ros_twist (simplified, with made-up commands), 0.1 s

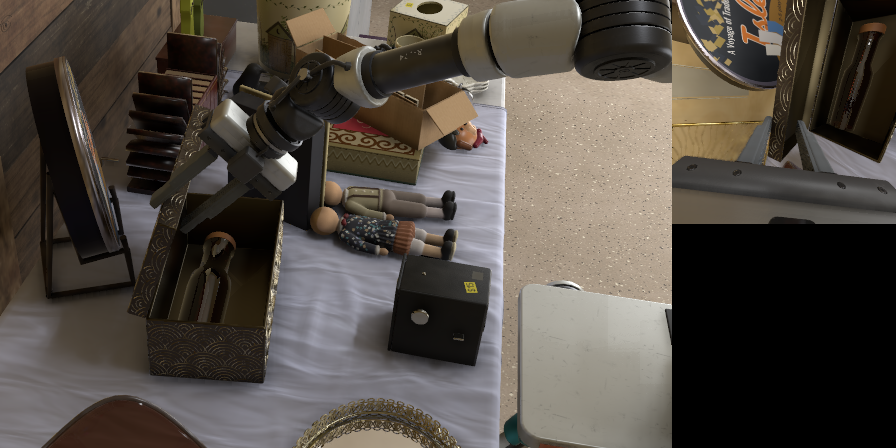R 784 147 257, 69 9 -72, -71 -9 -69, 42. Camera 463 1120 988, 9 -80 -59, -99 -16 7

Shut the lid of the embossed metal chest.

twist: {linear: {x: -0.155, y: -0.019, z: -0.082}, angular: {x: 0.03, y: -0.28, z: -0.03}}
gripper: {position: 0.051}
